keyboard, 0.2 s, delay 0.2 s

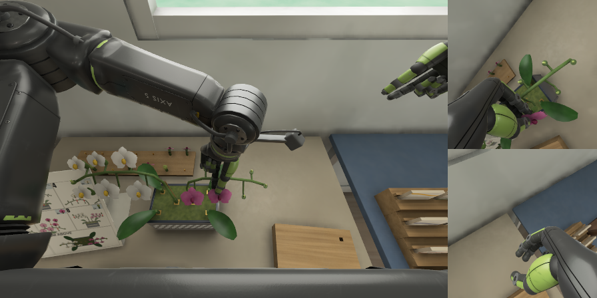R 365 248 335, -55 83 -1, 74 50 44, 25, tips 15 27 124, 23 67 125, 6 67 125, -10 40 66, -21 39 60. L -11 396 175, -20 84 -50, 8 -50 -86, 0, tips 13 -38 124, 23 -50 125, 4 -51 124, -10 -43 56, -22 -42 51. Base. Head 0 54. Camera 683, 0 81 58, 100 0 0

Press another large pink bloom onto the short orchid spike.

L> a1 f5
